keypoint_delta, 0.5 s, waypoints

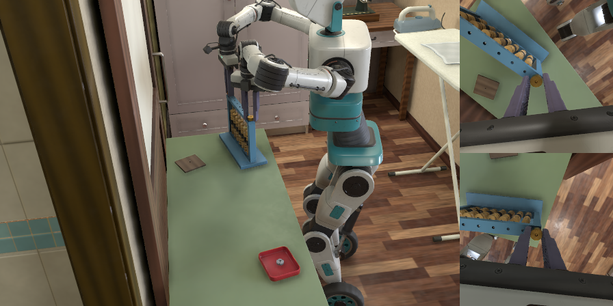R -47 868 1875, 0 100 0, -28 0 96, 22. L 31 867 1646, 0 100 0, 90 0 -44, 28. Base. Camera 1081, -3 53 85, 100 5 0

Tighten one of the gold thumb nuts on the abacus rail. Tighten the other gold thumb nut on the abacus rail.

R500500501488500520511500479 L500500501472500505527500491 B500500500
